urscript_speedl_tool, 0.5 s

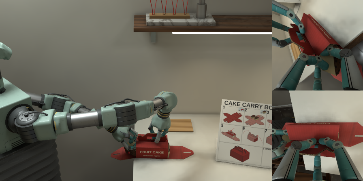R 99 1017 1367, -16 98 10, 81 19 -55, 10, tips 0 -13 147, 11 6 147, -12 6 147. L 5 1037 1364, 74 66 13, -23 43 -87, 23, tips 0 16 134, -17 10 108, -20 -11 147. Base. Camera 1102, 0 48 88, 100 0 0

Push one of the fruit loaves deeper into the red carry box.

speedl(in_tool([0.000, 0.001, 0.000, 0.00, 0.00, 0.00]), a=5) # right
rq_move(235) # right
set_thumb([0.000, 0.000, 0.000]) # right
set_index([0.001, 0.001, -0.002]) # right
set_middle([0.001, -0.001, -0.002]) # right
speedl(in_tool([0.001, 0.000, 0.001, 0.00, 0.00, 0.00]), a=5) # left
rq_move(208) # left
set_thumb([0.000, 0.006, 0.001]) # left
set_index([0.000, 0.000, 0.000]) # left
set_middle([0.000, 0.000, 0.000]) # left
set_base([0.032, -0.025, 0.000])
